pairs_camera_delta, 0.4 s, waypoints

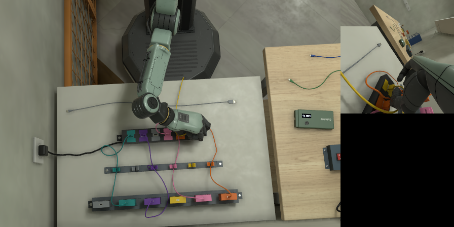R 87 76 1378, 20 55 81, 98 -9 -18, 9, tips 21 37 128, 23 78 130, 8 53 89, -14 48 79. Base. Camera 2269, 0 -20 -98

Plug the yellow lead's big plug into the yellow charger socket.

position x=+0 y=+0 z=+2 rotation rx=-0.1 ry=-2.0 rz=+0.2 grip=+4 thumb thumb_x=+1 thumb_y=-4 thumb_z=+2 index index_x=+0 index_y=-1 index_z=+0 middle middle_x=+0 middle_y=+0 middle_z=+1 ring ring_x=+0 ring_y=+0 ring_z=+0
